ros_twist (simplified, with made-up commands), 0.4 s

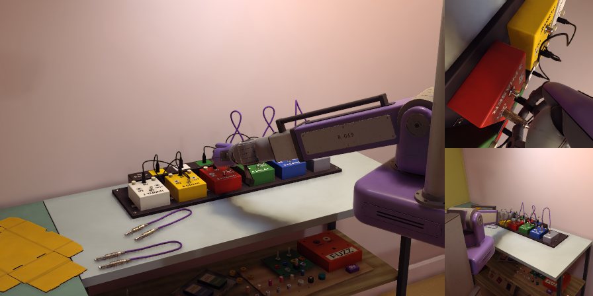R 730 -63 88, 41 -83 -38, 87 48 -11, 0, tips 18 35 103, 19 60 104, 7 32 70, -8 28 64, -18 31 56. Base. Camera -451 1340 797, 61 -71 -34, -76 -65 -2

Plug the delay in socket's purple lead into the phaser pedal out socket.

twist: {linear: {x: -0.020, y: 0.044, z: 0.032}, angular: {x: 0.00, y: 0.00, z: 0.00}}
gripper: {position: 0.010}
thumb: {thumb_x: 0.000, thumb_y: -0.016, thumb_z: 0.001}
index: {index_x: -0.004, index_y: 0.022, index_z: 0.001}
middle: {middle_x: 0.000, middle_y: 0.002, middle_z: 0.022}
ring: {ring_x: 0.001, ring_y: 0.002, ring_z: 0.021}
little: {little_x: -0.002, little_y: 0.002, little_z: 0.024}
cmd_vel: {linear: {x: 0.000, y: 0.000}, angular: {z: 0.000}}
